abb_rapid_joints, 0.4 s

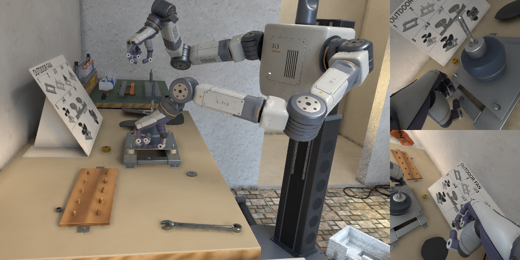R joints 61 57 -32 112 62 -97 34, 545 -314 258, 0 0 -100, 100 5 0, 10, tips 17 29 107, 17 65 108, 6 44 74, -10 40 66, -21 39 60. L joints 64 16 -66 75 58 -61 5, 642 -28 44, 0 0 -100, -68 73 0, 8, tips 17 -30 106, 18 -63 108, 6 -44 75, -10 -40 66, -22 -39 60. Torso joints 662. Base. Camera 1068 815 414, -55 -78 -31, -83 56 6
T_ROB_R: MoveAbsJ [61.1,57.2,-31.6,112.0,62.5,-96.9,33.7], vmax, fine, tool0;
T_ROB_R: g_MoveTo 10.4;
T_ROB_R: Set_thumb [17.4,29.0,106.6];
T_ROB_R: Set_index [17.5,65.1,108.2];
T_ROB_R: Set_middle [6.1,43.6,73.8];
T_ROB_R: Set_ring [-9.9,39.9,66.2];
T_ROB_R: Set_little [-21.0,39.4,59.8];
T_ROB_L: MoveAbsJ [64.1,15.6,-66.1,74.9,58.0,-61.2,5.3], vmax, fine, tool0;
T_ROB_L: g_MoveTo 8.2;
T_ROB_L: Set_thumb [17.3,-30.2,105.9];
T_ROB_L: Set_index [18.1,-63.3,107.5];
T_ROB_L: Set_middle [6.2,-43.6,74.7];
T_ROB_L: Set_ring [-10.1,-40.3,66.3];
T_ROB_L: Set_little [-21.7,-39.3,59.8];
Set_torso [662.0];
Set_base [0.0,0.0,0.0];

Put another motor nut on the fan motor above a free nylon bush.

T_ROB_R: g_MoveTo 10.5;
T_ROB_R: Set_thumb [17.4,28.9,106.6];
T_ROB_R: Set_index [17.5,64.9,108.2];
T_ROB_R: Set_middle [5.7,44.0,73.1];
T_ROB_R: Set_ring [-9.9,39.8,66.2];
T_ROB_R: Set_little [-20.6,39.5,59.9];
T_ROB_L: MoveAbsJ [63.4,15.5,-66.1,74.2,58.5,-60.2,4.0], vmax, fine, tool0;
T_ROB_L: Set_thumb [17.3,-30.0,105.9];
T_ROB_L: Set_index [18.0,-63.5,107.6];
T_ROB_L: Set_middle [6.2,-43.6,74.8];
T_ROB_L: Set_ring [-10.1,-40.3,66.4];
T_ROB_L: Set_little [-21.4,-39.3,59.9];
